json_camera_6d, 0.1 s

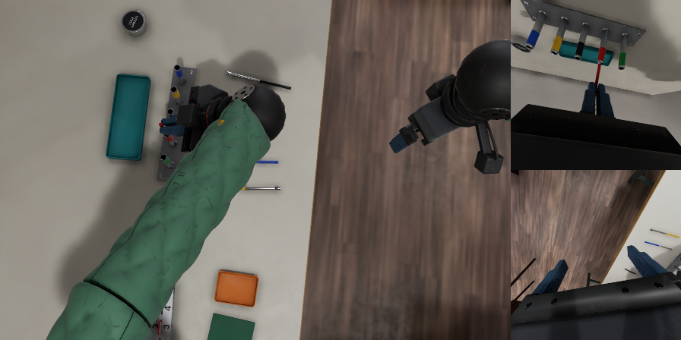R 274 -66 746, -1 18 98, -89 45 -9, 110. L -154 -77 847, -75 2 66, -12 98 -18, 5. Camera 967, 1 -17 -98
{"right": {"position": [0.274, -0.066, 0.746], "rotation": [0.462, 0.874, -0.152, -0.887, 0.453, -0.089], "gripper": 0.110}, "left": {"position": [-0.154, -0.077, 0.847], "rotation": [0.652, 0.214, 0.727, -0.125, 0.977, -0.175], "gripper": 0.005}}

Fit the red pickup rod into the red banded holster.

{"right": {"position": [0.274, -0.065, 0.746], "rotation": [0.462, 0.874, -0.150, -0.887, 0.453, -0.088], "gripper": 0.110}, "left": {"position": [-0.155, -0.076, 0.852], "rotation": [0.653, 0.213, 0.726, -0.126, 0.977, -0.174], "gripper": 0.000}}
